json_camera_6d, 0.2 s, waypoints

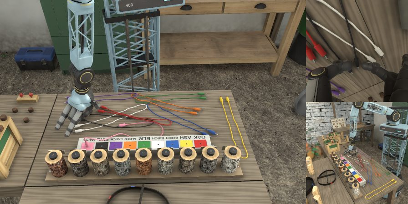R -341 77 1284, -17 73 67, -54 50 -68, 22, tips 0 -24 158, 30 124 157, 0 22 160, -30 125 157. Camera 1751, -1 -73 -69
{"arm": {"position": [-0.341, 0.077, 1.284], "rotation": [0.825, 0.474, -0.307, -0.539, 0.498, -0.679], "gripper": 0.022, "thumb": [0.000, -0.024, 0.158], "index": [0.030, 0.124, 0.157], "middle": [0.000, 0.022, 0.160], "ring": [-0.030, 0.125, 0.157]}}

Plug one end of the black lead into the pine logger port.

{"arm": {"position": [-0.341, 0.086, 1.292], "rotation": [0.823, 0.475, -0.311, -0.542, 0.495, -0.679], "gripper": 0.022, "thumb": [0.000, -0.023, 0.158], "index": [0.030, 0.125, 0.157], "middle": [0.000, 0.022, 0.160], "ring": [-0.030, 0.125, 0.157]}}
